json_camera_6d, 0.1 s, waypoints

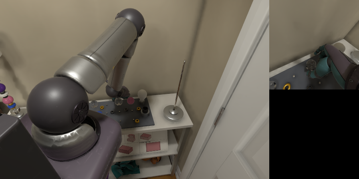R -104 46 1024, -31 52 80, 67 -47 57, 46, tips 15 5 124, 15 88 125, 6 43 74, -10 40 66, -21 39 60. Base. Camera 765, 0 -77 -64
{"arm": {"position": [-0.104, 0.046, 1.024], "rotation": [-0.672, -0.712, 0.203, 0.672, -0.472, 0.571], "gripper": 0.046, "thumb": [0.015, 0.005, 0.124], "index": [0.015, 0.088, 0.125], "middle": [0.006, 0.043, 0.074], "ring": [-0.010, 0.040, 0.066], "little": [-0.021, 0.039, 0.060]}, "base": [0.000, 0.000, 0.000]}

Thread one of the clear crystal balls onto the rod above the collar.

{"arm": {"position": [-0.104, 0.047, 1.024], "rotation": [-0.672, -0.713, 0.203, 0.673, -0.471, 0.570], "gripper": 0.046, "thumb": [0.015, 0.005, 0.124], "index": [0.015, 0.088, 0.125], "middle": [0.006, 0.044, 0.073], "ring": [-0.010, 0.041, 0.066], "little": [-0.021, 0.039, 0.060]}, "base": [-0.001, 0.000, 0.000]}
